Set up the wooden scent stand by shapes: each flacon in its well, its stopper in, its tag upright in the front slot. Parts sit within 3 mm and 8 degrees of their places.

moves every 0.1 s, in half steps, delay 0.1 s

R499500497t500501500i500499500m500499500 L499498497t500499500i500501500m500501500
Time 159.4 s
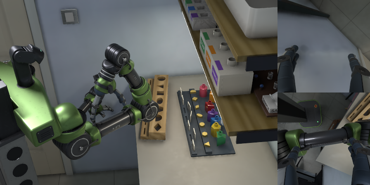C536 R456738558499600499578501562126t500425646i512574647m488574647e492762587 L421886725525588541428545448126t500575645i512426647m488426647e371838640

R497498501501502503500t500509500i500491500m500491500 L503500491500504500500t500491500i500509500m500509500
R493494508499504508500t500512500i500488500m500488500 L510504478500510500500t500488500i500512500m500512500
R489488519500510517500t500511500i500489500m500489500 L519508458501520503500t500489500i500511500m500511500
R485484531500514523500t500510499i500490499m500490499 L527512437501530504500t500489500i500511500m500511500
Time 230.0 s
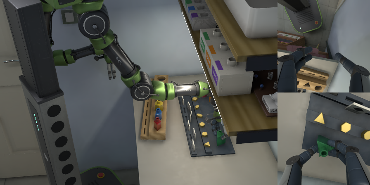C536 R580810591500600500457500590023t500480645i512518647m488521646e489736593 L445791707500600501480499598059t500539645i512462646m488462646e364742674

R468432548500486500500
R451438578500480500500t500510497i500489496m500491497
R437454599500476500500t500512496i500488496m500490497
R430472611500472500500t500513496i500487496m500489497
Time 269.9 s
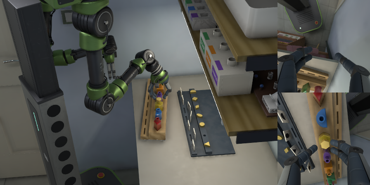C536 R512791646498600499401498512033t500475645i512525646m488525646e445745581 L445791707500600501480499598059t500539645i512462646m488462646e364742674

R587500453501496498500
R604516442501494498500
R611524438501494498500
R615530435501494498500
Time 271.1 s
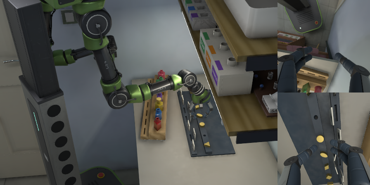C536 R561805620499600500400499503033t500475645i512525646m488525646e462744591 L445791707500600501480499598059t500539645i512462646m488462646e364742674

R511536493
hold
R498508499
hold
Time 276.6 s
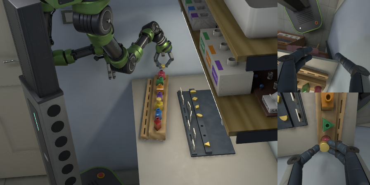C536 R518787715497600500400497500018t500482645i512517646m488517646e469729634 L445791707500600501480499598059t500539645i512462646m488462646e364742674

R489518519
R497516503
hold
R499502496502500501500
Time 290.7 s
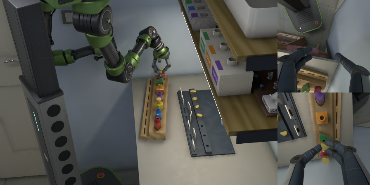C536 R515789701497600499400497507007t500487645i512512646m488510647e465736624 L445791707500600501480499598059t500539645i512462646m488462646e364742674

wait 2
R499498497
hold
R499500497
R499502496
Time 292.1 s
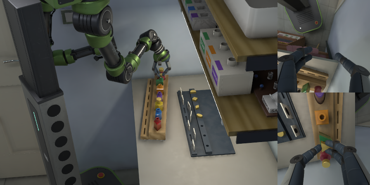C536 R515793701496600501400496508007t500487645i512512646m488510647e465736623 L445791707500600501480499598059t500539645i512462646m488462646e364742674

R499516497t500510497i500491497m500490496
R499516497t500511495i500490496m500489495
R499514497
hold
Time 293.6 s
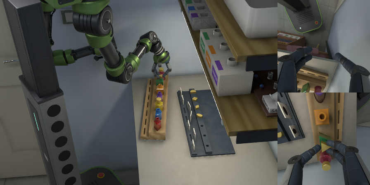C536 R515795701496600501400496508016t500482645i512517646m488514647e465736623 L445791707500600500480499598059t500539645i512462646m488462646e364742674

R518464485500504500500i500504500m500506500
R540472472501510498500t500498500m500501500
R569490455499518497500i500499500m500499500
R592508439499526497500
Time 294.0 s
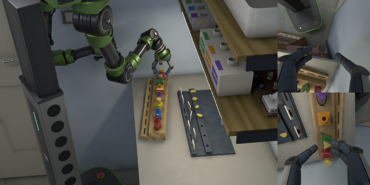C536 R518790699496600501401496510033t500475646i512525646m488526647e466736623 L445791707500600501480499598059t500539645i512462646m488462646e364742674

R608524430499532497500m500499500
R614532426499536497500
R614536426499538497500
R611538427499538496500
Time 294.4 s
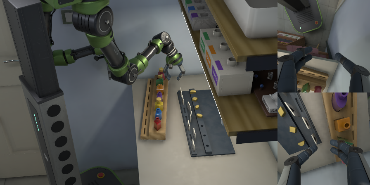C536 R535793689497600501404497527033t500475645i512525647m488525647e472735621 L445791707500600501480499598059t500539645i512462646m488462646e364742674

R605546432499536496500
R594552438499532496500
R573558450499526497500
R551558463499520497500
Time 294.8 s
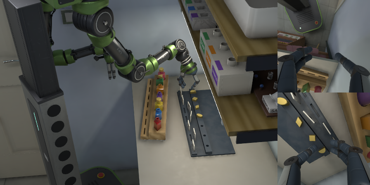C536 R553801678499600500411499546033t500475645i512525647m488525647e481732622 L445791707500600501480499598059t500539645i512462646m488462646e364742674

R529548479
R512536490501506498500
R503520497
hold
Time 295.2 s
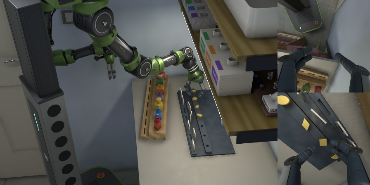C536 R560810673500600500416500554033t500475645i512525647m488525647e487728624 L445791707500600501480499598059t500539645i512462646m488462646e364742674

hold
hold
R499510497500502500500
R499520497
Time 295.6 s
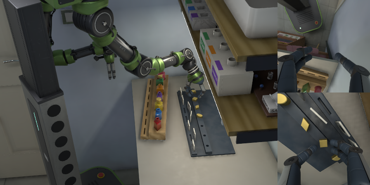C536 R560811673500600500416500555033t500475645i512525647m488525647e487728625 L445791707500600501480499598059t500539645i512462646m488462646e364742674

R499526497
R499524497
hold
R496506499500500500500
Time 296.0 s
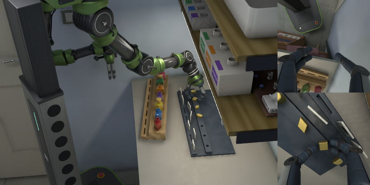C536 R560816673500600500417500555033t500475645i512525647m488525647e489726626 L445791707500600501480499598059t500539645i512462646m488462646e364742674

hold
hold
R499498497
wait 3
R501498498
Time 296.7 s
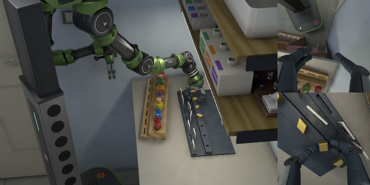C536 R560816673500600500417500555033t500475645i512525647m488525647e489726626 L445791707500600501480499598059t500539645i512462646m488462646e364742674

hold
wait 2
Rt500504500i500496500m500496500
Rt500505500i500495500m500495500
Ri500495500m500495500
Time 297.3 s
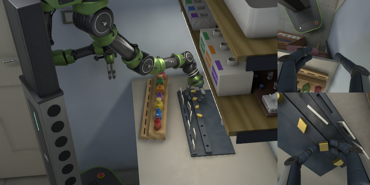C536 R560816673500600500417500555030t500476645i512523647m488523647e489726626 L445791707500600501480499598059t500539645i512462646m488462646e364742674

Rt500505500i500495500m500495500
Rt500505500i500495500m500495500
Rt500505500i500495500m500495500
Rt500502499i500498499m500498499
Rt500507497i500495498m500495498
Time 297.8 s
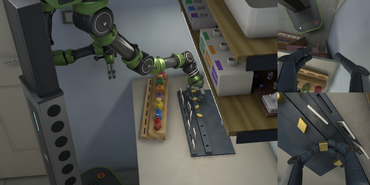C536 R560816673500600500417500555020t500481646i512518647m488518647e489726626 L445791707500600501480499598059t500539645i512462646m488462646e364742674

Rt500511495i500491496m500492496
Rt500513495i500490497m500490497
Ri500490497m500490497
hold
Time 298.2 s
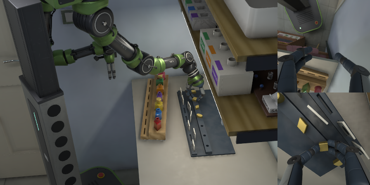C536 R560816673500600500417500555018t500483645i512517647m488518646e489726626 L445791707500600501480499598059t500539645i512462646m488462646e364742674

hold
R499482497
R496464499
R485446499500496500500
R469436504499490502500
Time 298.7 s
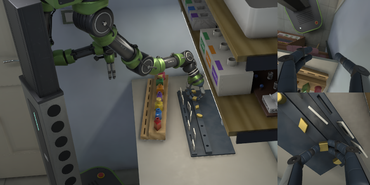C536 R560814673500600500417500555018t500483645i512517647m488518646e488727625 L445791707500600501480499598059t500539645i512462646m488462646e364742674

R439432510499482502500
R413430518499474502500
R389434524499468502500
R378436526501462503500
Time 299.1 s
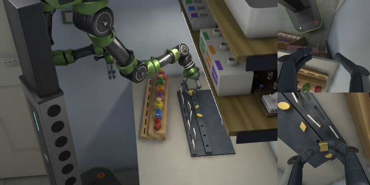C536 R552803674499600500412500548018t500483645i512517647m488518646e479733620 L445791707500600501480499598059t500539645i512462646m488462646e364742674

R373440527501460504500
R374442525501460504500
R380450525501464504500
R392458523501470503500
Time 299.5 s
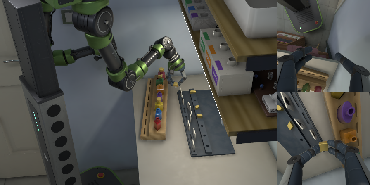C536 R532793679498600500404498527018t500483645i512517647m488518646e467739613 L445791707500600501480499598059t500539645i512462646m488462646e364742674

R410474519501478503500
R429488513499484502500
R457506508
R478516503
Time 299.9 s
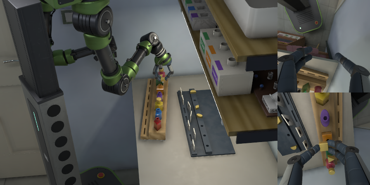C536 R516787683497600500401497513018t500483645i512517647m488518646e460742609 L445791707500600501480499598059t500539645i512462646m488462646e364742674

R494516500
hold
hold
hold
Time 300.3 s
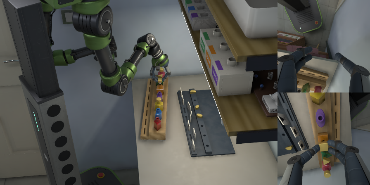C536 R513790683497600499401497511018t500483645i512517647m488518646e460742609 L445791707500600501480499598059t500539645i512462646m488462646e364742674

hold
R498500499
R498504499502498501500
R498508499
R499512497
R499512497
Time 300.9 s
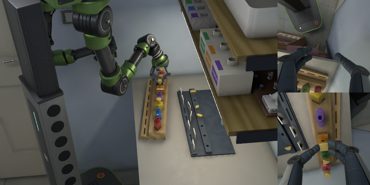C536 R513790683496600500401497510018t500483645i512517647m488518646e459742608 L445791707500600501480499598059t500539645i512462646m488462646e364742674

R499512497
R499512497
R499514497
R499514497
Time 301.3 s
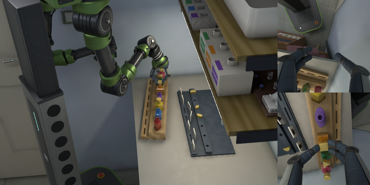C536 R513792683496600500401496510018t500483645i512517647m488518646e459742608 L445791707500600501480499598059t500539645i512462646m488462646e364742674

R499516497
R499516497t500511496i500489496m500489496
R499518497
R501514498
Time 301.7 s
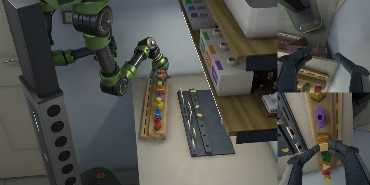C536 R513795683496600500401497510018t500483645i512517647m488518646e459742608 L445791707500600501480499598059t500539645i512462646m488462646e364742674

hold
R499510497
hold
hold
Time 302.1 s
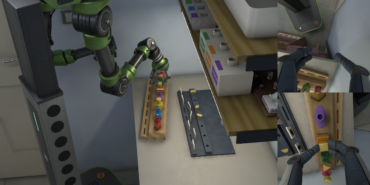C536 R513795683497600500401497510017t500483644i512517646m488517646e459742608 L445791707500600501480499598059t500539645i512462646m488462646e364742674

R499504497497500501500t500505499i500495499m500495499
R499500497t500500501i500500501m500500501
R499498497t500499500i500501500m500501500
Rt500498500i500503500m500503500
Rt500497499i500504499m500504499
